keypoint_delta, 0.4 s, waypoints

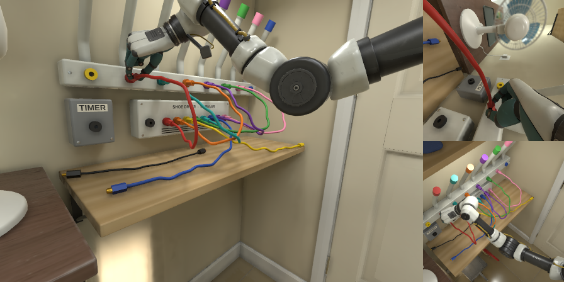R -205 -55 570, -53 67 52, -70 0 -71, 3, tips 17 35 124, 16 60 125, 7 45 63, -10 43 56, -22 42 51. Base. Camera 979, 1 20 98, 100 -3 0

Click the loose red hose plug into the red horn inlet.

R499503503495498498502498504t505536482i507466482m500499501r500500500l500500500 B500499500
